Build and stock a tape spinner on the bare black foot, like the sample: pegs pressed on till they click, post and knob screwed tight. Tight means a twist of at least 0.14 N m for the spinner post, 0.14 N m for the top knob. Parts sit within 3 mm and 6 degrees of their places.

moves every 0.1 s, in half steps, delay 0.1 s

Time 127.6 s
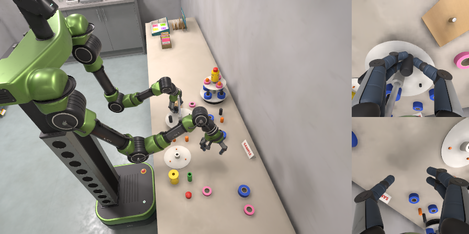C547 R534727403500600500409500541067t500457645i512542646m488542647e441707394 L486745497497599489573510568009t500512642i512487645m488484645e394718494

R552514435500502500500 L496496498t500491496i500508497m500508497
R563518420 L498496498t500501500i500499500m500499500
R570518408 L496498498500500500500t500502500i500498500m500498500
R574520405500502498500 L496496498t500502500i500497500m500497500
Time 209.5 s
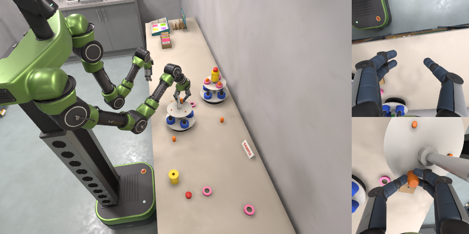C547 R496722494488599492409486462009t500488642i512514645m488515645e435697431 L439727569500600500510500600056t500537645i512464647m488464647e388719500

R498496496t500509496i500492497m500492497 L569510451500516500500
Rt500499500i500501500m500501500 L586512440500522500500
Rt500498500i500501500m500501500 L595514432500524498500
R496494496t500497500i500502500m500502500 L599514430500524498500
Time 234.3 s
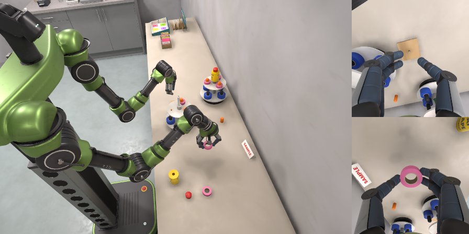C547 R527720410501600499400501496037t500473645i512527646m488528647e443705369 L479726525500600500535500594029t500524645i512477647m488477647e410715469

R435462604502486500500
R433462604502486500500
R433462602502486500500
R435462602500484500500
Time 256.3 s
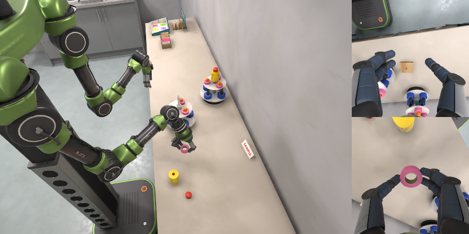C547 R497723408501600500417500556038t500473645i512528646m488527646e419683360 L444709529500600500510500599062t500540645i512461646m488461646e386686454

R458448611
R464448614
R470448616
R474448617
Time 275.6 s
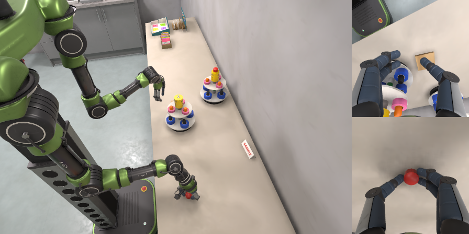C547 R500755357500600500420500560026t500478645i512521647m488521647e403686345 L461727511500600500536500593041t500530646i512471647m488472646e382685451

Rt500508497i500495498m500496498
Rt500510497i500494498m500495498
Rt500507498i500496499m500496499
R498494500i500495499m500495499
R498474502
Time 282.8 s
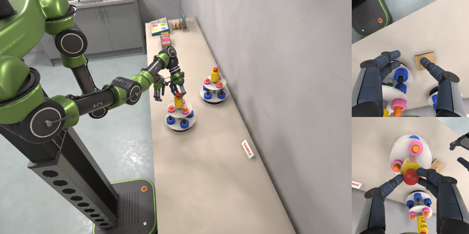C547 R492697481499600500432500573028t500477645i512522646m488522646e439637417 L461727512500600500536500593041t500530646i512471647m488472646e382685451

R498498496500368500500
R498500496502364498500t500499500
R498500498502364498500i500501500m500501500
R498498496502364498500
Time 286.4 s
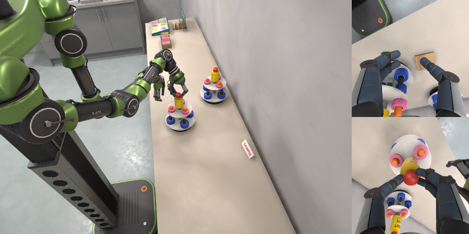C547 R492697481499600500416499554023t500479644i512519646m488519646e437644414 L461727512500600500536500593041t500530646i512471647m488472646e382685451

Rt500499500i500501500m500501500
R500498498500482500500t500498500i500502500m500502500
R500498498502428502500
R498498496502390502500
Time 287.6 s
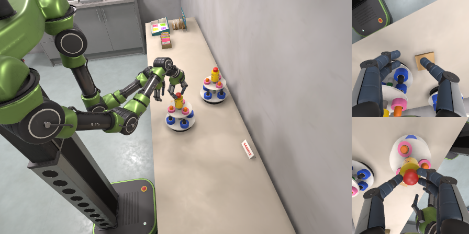C547 R492697481500600499418500443029t500476645i512521646m488522646e434661399 L461727512500600500536500593041t500530646i512471647m488472646e382685451

R498500496500570500500t500511496i500491497m500491497
R496498496500614500500t500511497i500491498m500490498
R498498496500632500500m500491498
R498498496500636498500
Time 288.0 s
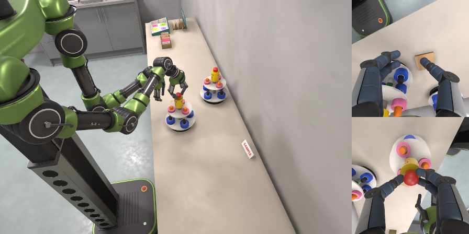C547 R492697481499600500406499466023t500479644i512519645m488519646e433659401 L461727512500600500536500593041t500530646i512471647m488472646e382685451

R498498496498638498500t500510497i500493498m500492498
R498498498498636498500t500508497i500494498m500494498
R498498498498632500500t500506498i500496499m500495499
R498496496498606498500t500503499i500498499m500498499
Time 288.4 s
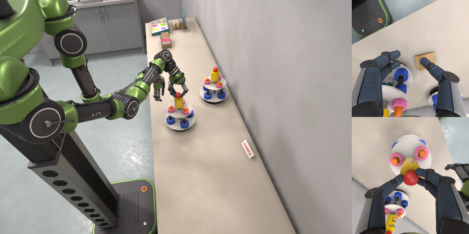C547 R492697481499600500412499547023t500479645i512519646m488519646e436646412 L461727512500600500536500593041t500530646i512471647m488472646e382685451

R498496494498568498500t500501500i500499500m500501500
R498496494500534500500t500499500i500501500m500502500
Rt500497500i500502500m500502500
Ri500502500m500502500
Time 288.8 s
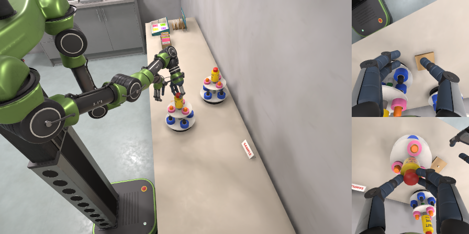C547 R492697481500600499446501584026t500478645i512520646m488521646e441631420 L461727512500600500536500593041t500530646i512471647m488472646e382685451

R498498496500500500500
Rt500501500i500501500
Rt500501500
hold
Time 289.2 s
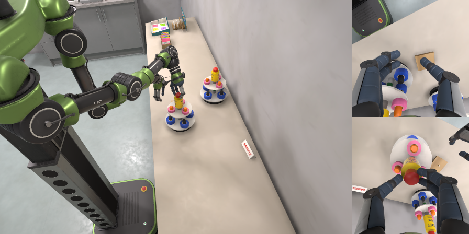C547 R492697480500600499447500585030t500476645i512523646m488523646e442630420 L461727512500600500536500593041t500530646i512471647m488472646e382685451

R498498498500474500500
R498498498502434500500
R496500498500398500500
R496498496500378500500t500499500i500501500m500501500
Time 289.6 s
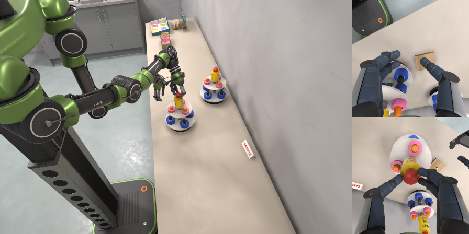C547 R492697481499600500434500576030t500476645i512523646m488523646e440636418 L461727512500600500536500593041t500530646i512471647m488472646e382685451

R498498496500368498500
R498498496500364498500
R498498496500364498500i500501500m500501500
R500498496500364500500t500499501
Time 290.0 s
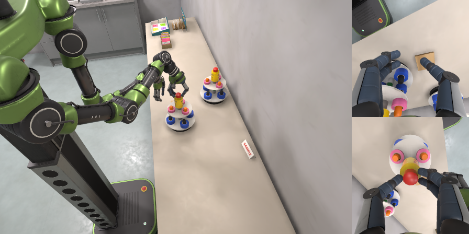C547 R492697481499600499400499507031t500475645i512524646m488524646e434654407 L461727512500600500536500593041t500530646i512471647m488472646e382685451

R500498498502380500500t500500501
R500498498502418498500t500502500i500497500m500497500
R498498498502474498500t500501500i500499500m500499500
R498498496500544500500t500503500i500498500m500498500
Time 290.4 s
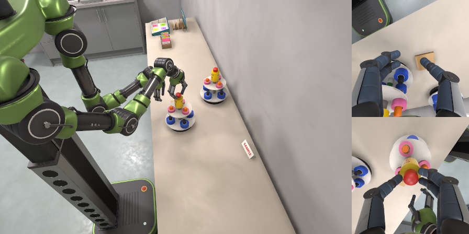C547 R492697481500600499421500438031t500475645i512524646m488524646e434661399 L461727512500600500536500593041t500530646i512471647m488472646e382685451

R496500496500598500500t500508498i500495499m500495499
R498498498500628500500t500501500i500499500m500499500
R498498498500636498500t500505498i500497499m500496499
R498498496500638498500t500510497i500494498m500494498
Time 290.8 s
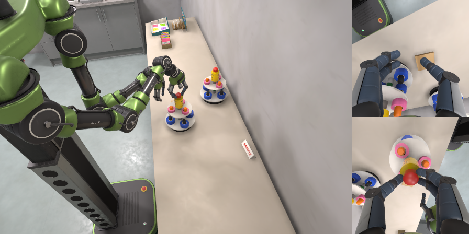C547 R492697481499600500403499477026t500478645i512520646m488521646e433658403 L461727512500600500536500593041t500530646i512471647m488472646e382685451

R498496496498636498500t500512496i500492498m500492498
R498496496498634498500
R498494494498620498500t500507498i500495499m500494499
R498494494498584498500t500501500i500499500m500499500
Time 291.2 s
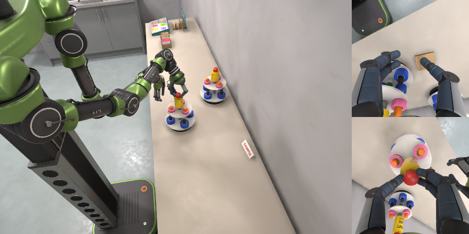C547 R492698481499600500418499558023t500480645i512519646m488520646e437643414 L461727512500600500536500593041t500530646i512471647m488472646e382685451

R498494494500534500500t500498500i500501500m500501500
R498496496500470500500t500497500i500503500m500503500
R498496496502418500500
R496498496500384500500
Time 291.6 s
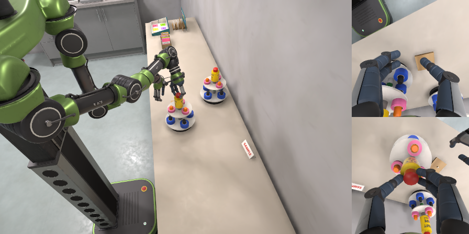C547 R492697481500600500439500579027t500477645i512521646m488522646e440634418 L461727512500600500536500593041t500530646i512471647m488472646e382685451

R498498496500370500500
R498498498500366498500t500499500i500501500m500501500
R498498498500364498500i500502500
R498498498500364498500t500499500
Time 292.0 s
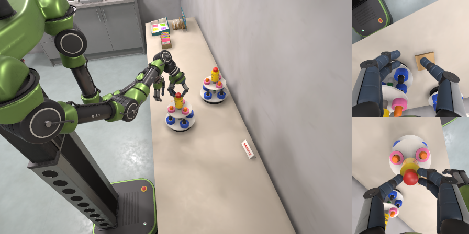C547 R492697481499600499401499515030t500476645i512523646m488523646e435652408 L461727512500600500536500593041t500530646i512471647m488472646e382685451

R500498496502368498500t500502500i500498500m500497500
R500498498502402498500t500502500i500498500m500498500
R500498496502446498500
R498498498500518500500t500502500i500499500m500498500
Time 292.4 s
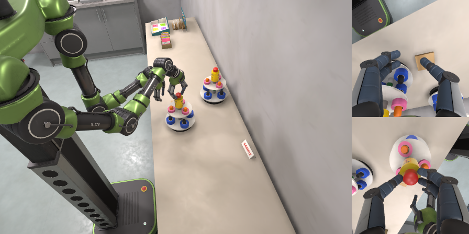C547 R492697481500600499419500441029t500476645i512522646m488522646e434661399 L461727512500600500536500593041t500530646i512471647m488472646e382685451

R498500496500580502500t500507498i500495499m500494499
R496500498500620500500t500512496i500492498m500491497
R498498498500634498500i500492498m500491497
R498496496500636498500t500512496i500493498m500491497
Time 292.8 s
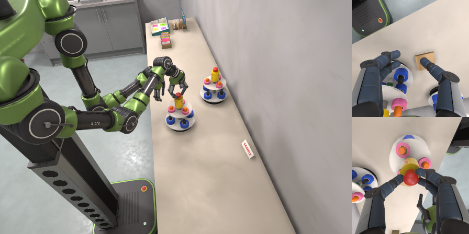C547 R492698481499600499405499469024t500479645i512519646m488520646e434659402 L461727512500600500536500593041t500530646i512471647m488472646e382685451

R498496496500636498500
R498496496498634498500t500511497
R498496496498628500500t500510497m500492498
R498494496498600500500t500504499i500497499m500496499
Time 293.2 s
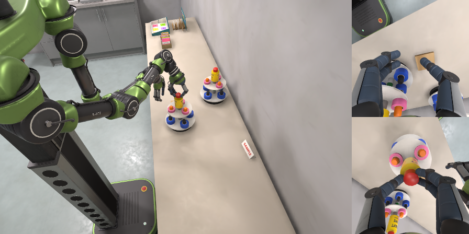C547 R492698481499600501414499550023t500480644i512519645m488520646e437646413 L461727512500600500536500593041t500530646i512471647m488472646e382685451

R498494494498562500500t500499500i500501500m500501500
R498496496498500500500t500498500i500502500m500502500
R498496498500442500500t500498500i500502500m500502500
R498496498500400500500
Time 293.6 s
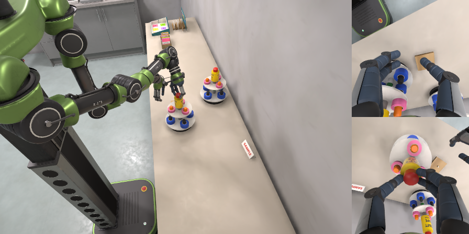C547 R492698481500600500442500581026t500478645i512521646m488521646e441633419 L461727512500600500536500593041t500530646i512471647m488472646e382685451

R496498494500378500500m500501500
R496498494500368500500
R498498496500364498500
R500498498500364498500
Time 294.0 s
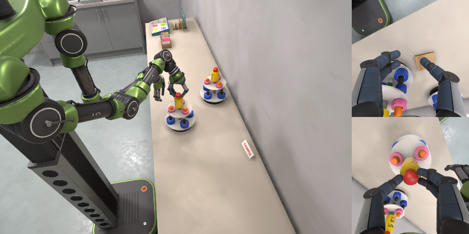C547 R492697481499600500403499526029t500476645i512522646m488522646e435651409 L461727512500600500536500593041t500530646i512471647m488472646e382685451

R498498498500364498500
R498498498502382498500t500499501i500501501
R500498498502420498500t500503499i500498500m500497499
R500498496502480500500t500508498i500494499m500494499
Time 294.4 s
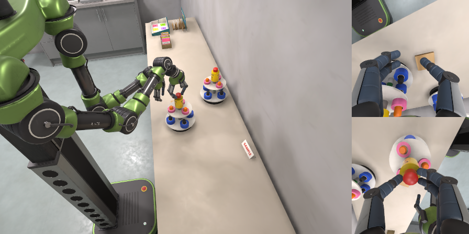C547 R492697481500600499415499447029t500476645i512522646m488522646e434661400 L461727512500600500536500593041t500530646i512471647m488472646e382685451

R498500496500550500500t500512496i500491498m500491498
R498500496500604500500t500508497i500494498m500493498
R498498496500630500500t500509497i500494498m500492498
R498498496500636498500t500510497
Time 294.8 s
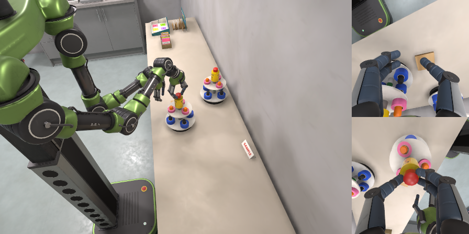C547 R492697481500600499408499460024t500479644i512519646m488520646e433660401 L461727512500600500536500593041t500530646i512471647m488472646e382685451

R498498496498636498500t500511497i500493498m500491498
R498498496498636498500
R498498496498632498500
R498496496498616498500t500507498i500496499m500494498
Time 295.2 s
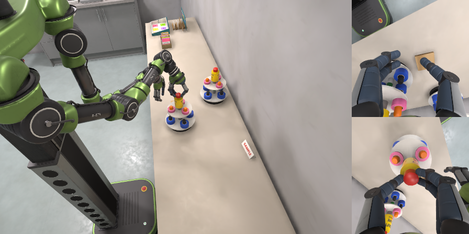C547 R492698481499600500409499542023t500479644i512519646m488520646e436647412 L461727512500600500536500593041t500530646i512471647m488472646e382685451

R498496496500580498500t500501500i500499500m500499500
R498496494500544500500t500499500i500501500m500501500
Rt500498500i500502500m500502500
R498496496500506500500
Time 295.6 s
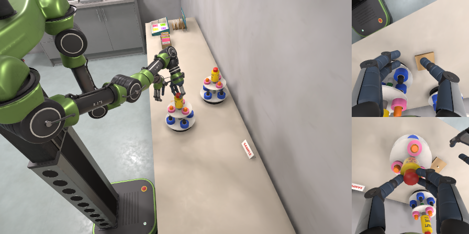C547 R492698481500600500445500583025t500478644i512520646m488521646e441632419 L461727512500600500536500593041t500530646i512471647m488472646e382685451

R498498496
hold
hold
R498498498500458500500
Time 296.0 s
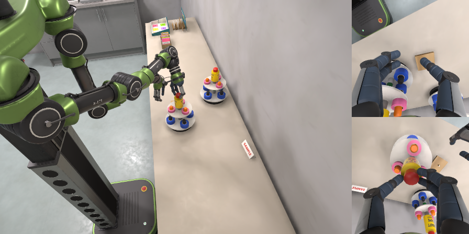C547 R492697480500600499447500585028t500477644i512522646m488523646e442630420 L461727512500600500536500593041t500530646i512471647m488472646e382685451

R498498498500418500500i500499499
R496500496500384500500
R496498496500372500500t500501500
R496498496500366500500
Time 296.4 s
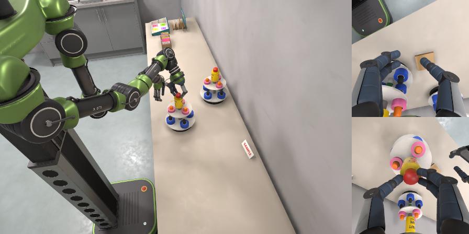C547 R492697481499600500418500557028t500477644i512522646m488522646e438643414 L461727512500600500536500593041t500530646i512471647m488472646e382685451

R498498496500364498500
R500498496502364498500
R500498498502366498500t500498501i500501502
R498498498502394498500t500501500i500501501
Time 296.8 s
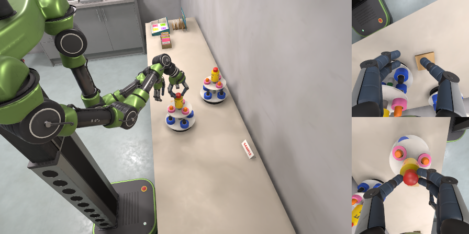C547 R492697481499600499403499477028t500477645i512521645m488522646e433658403 L461727512500600500536500593041t500530646i512471647m488472646e382685451

R498498498502434498500t500505499i500498500m500496499
R498498498500502500500t500511497i500493498m500492498
R498500496500568502500t500512496i500491497m500491497
R498498496500614500500m500490498
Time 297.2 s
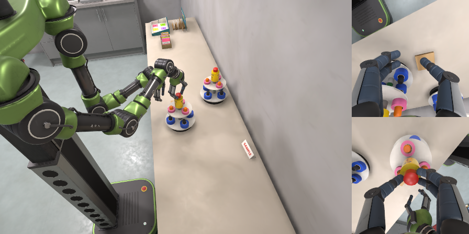C547 R492697481500600500422500437025t500478645i512520646m488521646e434661398 L461727512500600500536500593041t500530646i512471647m488472646e382685451

R498498496500634498500t500511497
R498498496498638498500i500494499
R498498496498638498500
R498498496498634498500
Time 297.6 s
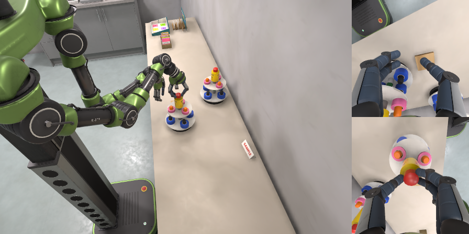C547 R492698481499600500400499507023t500479644i512519645m488520646e434654406 L461727512500600500536500593041t500530646i512471647m488472646e382685451

R498498496498630498500
R498496496498608498500t500505499i500497499m500496499
R498496494498572500500t500499500i500500499m500500501
R498496496498514500500t500498500i500502500m500502500
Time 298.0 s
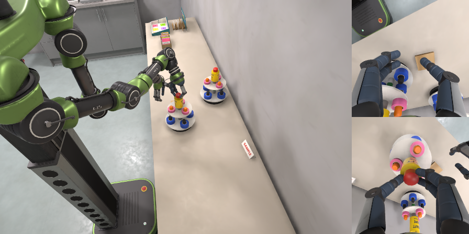C547 R492698481500600500434500575023t500479645i512519646m488520646e440637417 L461727512500600500536500593041t500530646i512471647m488472646e382685451

R498498496500452500500t500497500i500503500m500503500
R498498498500406500500
R496498496500380500500
R498496496500370500500i500501500
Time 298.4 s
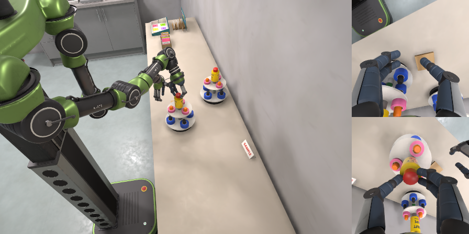C547 R492698481499600500423500564030t500476645i512522646m488523646e438641415 L461727512500600500536500593041t500530646i512471647m488472646e382685451

R498498494500366500500i500502500m500501500
R498498496500364498500t500499500
R498498496500364498500i500502501
R498498498502376498500t500500501i500501501
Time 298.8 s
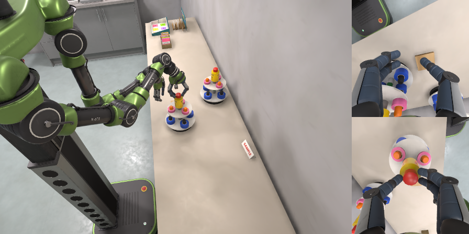C547 R492697481499600499401499488031t500475645i512524646m488524647e434656404 L461727512500600500536500593041t500530646i512471647m488472646e382685451

R500498498502414498500t500503500i500498500m500497500
R500498498502466498500t500503500i500496500
R498500496500538500500t500504499i500496499m500496499
R498500496500594502500t500509497i500493498m500493498
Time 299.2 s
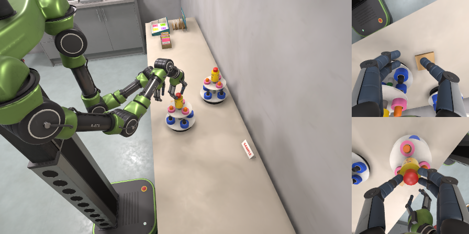C547 R492697481501600500423500436029t500477645i512523646m488523647e434661398 L462727512500600500536500593041t500530646i512471647m488472646e382685451

R498500498500626500500t500513496i500490497m500490497
R498496498500634498500i500492498
R498496496498638498500
R498496496498636498500
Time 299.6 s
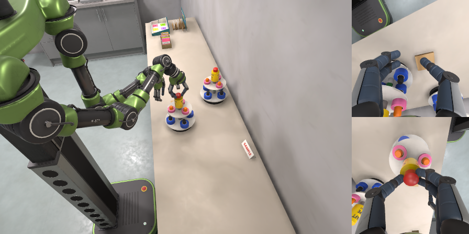C547 R492698481499600500400499496023t500480644i512519645m488520646e434656405 L461727512500600500536500593041t500530646i512471647m488472646e382685451

R498496496498632498500t500509497
R498494496498622498500t500507498i500495499m500495499
R498494496498590498500t500502500i500498500m500498500
Rt500499500i500501500m500501500
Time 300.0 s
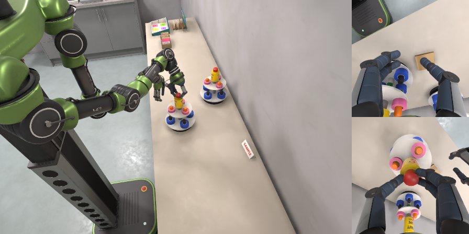C547 R492698481499600500428499570023t500480645i512519646m488520646e439639416 L461727512500600500536500593041t500530646i512471647m488472646e382685451

R498496496500482500500t500498500i500502500m500502500
R500496498500428500500t500498500i500503500m500503500
R498498496500390500500
R498496496500374500500
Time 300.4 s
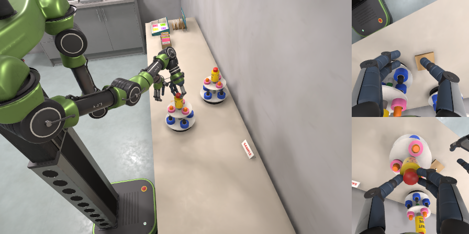C547 R492698481499600500430500571028t500477645i512522646m488522646e439638417 L461727512500600500536500593041t500530646i512471647m488472646e382685451

R496498494500366500500
R498498496500364498500
R498500496500364498500
R498498498500366498500t500499500m500499500
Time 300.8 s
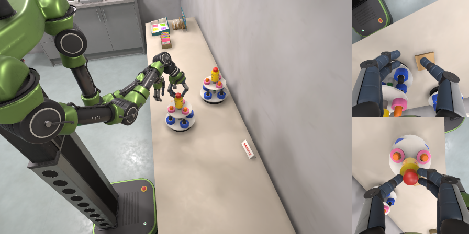C547 R492698481499600499400499498030t500476645i512522646m488523646e434655406 L461727512500600500536500593041t500530646i512471647m488472646e382685451

R498498498502394498500t500502500
R500496498502434498500t500506498i500496499m500496499
R498498496502502500500t500511497i500493498m500493498
R498500496500568500500t500512496i500492498m500492498
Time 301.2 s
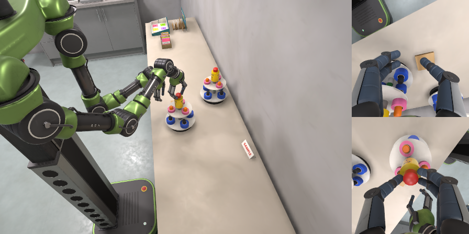C547 R492697481501600500423500436028t500477645i512522646m488522646e434661398 L461727512500600500536500593041t500530646i512471647m488472646e382685451

R498500496500614500500i500493499m500491498
R498498496500634500500t500511497
R498498496500638498500
R498498496498640498500i500493498
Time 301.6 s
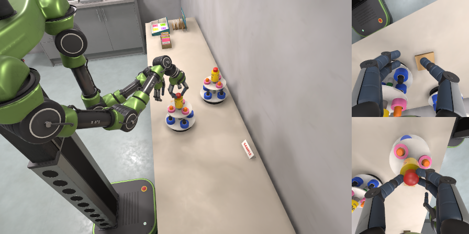C547 R492698481499600500401499485023t500479644i512519646m488520646e434657404 L461727512500600500536500593041t500530646i512471647m488472646e382685451

R498498496498636498500
R498496496498632498500
R498496496498608498500t500505499i500497499m500496499
R498496496498572498500t500499500i500500501m500501500
